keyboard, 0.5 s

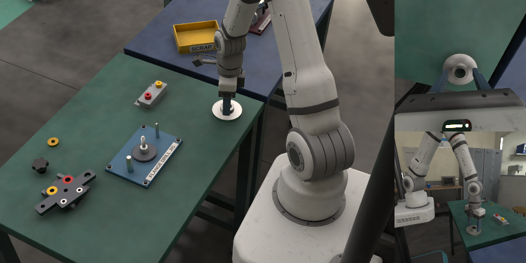R 82 1065 1139, 0 100 0, 11 0 99, 57. Base. Camera 1099, 0 72 69, 100 0 0

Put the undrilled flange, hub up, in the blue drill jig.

> a1 f5 s1 x40
